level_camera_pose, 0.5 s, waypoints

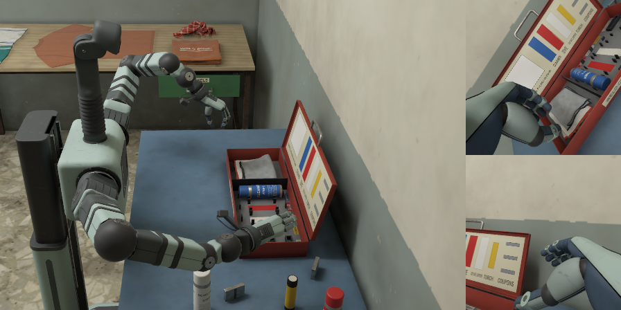R 143 912 1173, 30 49 82, 87 -49 -3, 71, tips 13 -3 105, 18 80 105, 3 81 105, -11 81 103. L -29 907 1707, 9 100 -1, -99 9 9, 23, tips 13 -21 104, 18 -57 105, 3 -57 105, -11 -57 103. Base. Camera 1132, 1 52 86, 100 -3 0
R536728543530549582587451497071t500500500i500500500m500500500r500500500 L493727677509600499401509509023t500500500i500500500m500500500r500500500 B500500500

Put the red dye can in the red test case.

R539728522542539582589467469071 Li500499500
